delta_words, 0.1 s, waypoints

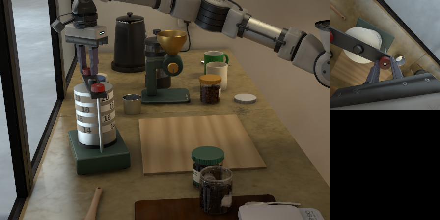R -215 390 1363, 0 100 0, -83 0 55, 29. Base. Camera 620, -1 35 94, 100 2 0

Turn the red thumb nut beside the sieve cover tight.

R near 1 tipaway 1 cw 23 open 12 B500500500
